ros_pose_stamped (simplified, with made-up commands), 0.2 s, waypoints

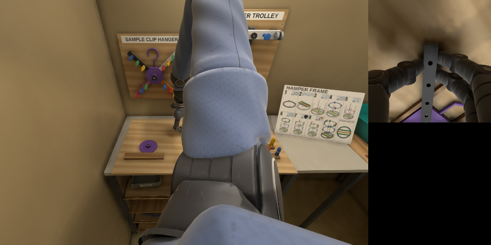R 377 -861 861, -3 -5 -100, -42 -90 6, 14, tips 0 -18 176, 15 18 178, -15 18 178. Base. Head -70 37. Camera 97 -106 1550, 27 -74 -62, -94 -34 1
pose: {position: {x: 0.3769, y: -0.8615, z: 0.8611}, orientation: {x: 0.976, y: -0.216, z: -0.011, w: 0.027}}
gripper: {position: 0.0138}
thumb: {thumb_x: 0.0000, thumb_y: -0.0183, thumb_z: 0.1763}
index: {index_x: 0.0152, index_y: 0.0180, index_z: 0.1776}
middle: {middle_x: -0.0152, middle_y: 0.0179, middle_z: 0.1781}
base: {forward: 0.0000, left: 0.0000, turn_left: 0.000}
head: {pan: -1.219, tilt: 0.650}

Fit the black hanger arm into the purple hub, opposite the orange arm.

pose: {position: {x: 0.3770, y: -0.8622, z: 0.8610}, orientation: {x: 0.976, y: -0.216, z: -0.011, w: 0.027}}
gripper: {position: 0.0229}
thumb: {thumb_x: 0.0000, thumb_y: -0.0237, thumb_z: 0.1767}
index: {index_x: 0.0152, index_y: 0.0230, index_z: 0.1780}
middle: {middle_x: -0.0152, middle_y: 0.0230, middle_z: 0.1787}
head: {pan: -1.205, tilt: 0.652}
